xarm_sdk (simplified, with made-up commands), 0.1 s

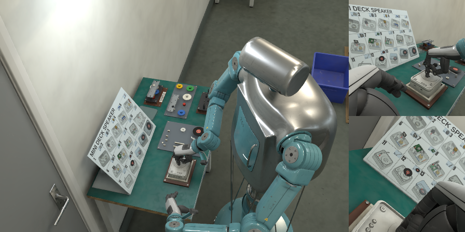R 361 -160 866, 19 -2 -98, 85 -50 18, 0, tips 21 44 80, 17 48 125, 6 43 75. L 398 85 938, -64 -37 -67, -50 86 0, 96, tips 15 12 123, 21 -106 124, 4 -106 125. Base. Camera 556 856 2367, -12 -65 -75, -97 25 -6
right.set_servo_cartesian([361.0, -159.9, 866.2, 169.9, -4.8, 60.5])
right.set_gripper_position(0)
right.move_thumb(20.8, 44.3, 80.5)
right.move_index(17.2, 47.9, 124.5)
right.move_middle(6.3, 43.3, 74.6)
left.set_servo_cartesian([398.0, 85.4, 938.2, 179.9, -47.8, -149.6])
left.set_gripper_position(850)
left.move_thumb(15.1, 11.9, 123.1)
left.move_index(21.2, -105.6, 124.3)
left.move_middle(4.1, -106.2, 125.3)
base.move(0.0, 0.0, 0.0)

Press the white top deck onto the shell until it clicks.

right.set_servo_cartesian([359.9, -160.0, 857.2, 170.0, -4.9, 60.5])
right.move_thumb(20.8, 44.2, 80.4)
right.move_index(16.8, 47.5, 124.7)
right.move_middle(6.3, 43.3, 74.4)
left.set_servo_cartesian([397.7, 85.2, 938.4, 179.9, -47.8, -149.6])
base.move(-0.2, 0.0, 0.0)
